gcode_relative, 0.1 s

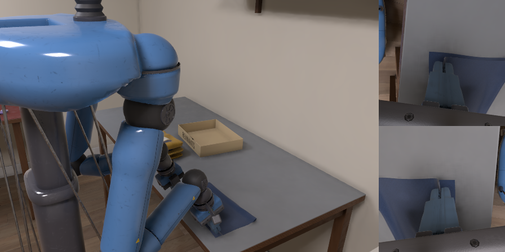R 336 -145 820, 38 -1 -93, -93 -2 -38, 2. L 331 93 821, 38 0 -93, 93 2 38, 2. Base. Camera -209 -846 1553, 49 78 -38, 85 -53 1

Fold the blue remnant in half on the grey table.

T1 G91 G1 X0.0 Y0.0 Z0.0 A0.0 B0.0 C0.0 S0.4
T2 G91 G1 X0.0 Y0.0 Z0.0 A0.0 B0.0 C0.0 S0.0
